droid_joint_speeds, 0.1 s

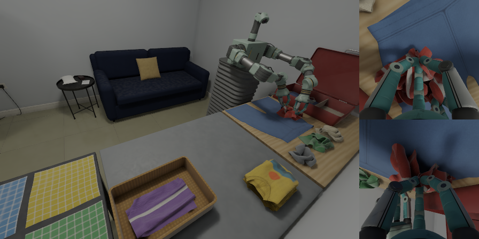R joints 83 14 -103 107 -157 85 158, 519 36 882, 47 18 -87, -21 97 9, 2, tips 0 -6 148, 8 7 148, -9 6 148. L joints 86 15 -101 71 -116 72 -51, 634 31 879, 23 -19 -96, -1 -98 19, 0, tips 0 10 148, 4 -4 147, -6 -5 148. Torso joints 379. Base. Camera 970 -1331 1492, -65 45 -61, 51 86 8

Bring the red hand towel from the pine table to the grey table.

[0.01, 0.00, -0.01, 0.00, 0.01, -0.01, 0.01, 0.66, 0.000, 0.000, 0.000, 0.000, 0.000, 0.000, 0.000, 0.000, 0.000, 0.01, -0.01, -0.01, -0.02, 0.02, -0.01, -0.01, 0.67, 0.000, 0.000, 0.000, 0.000, 0.000, 0.000, 0.000, 0.000, 0.000, 0.078, 0.000, 0.000, 0.00]
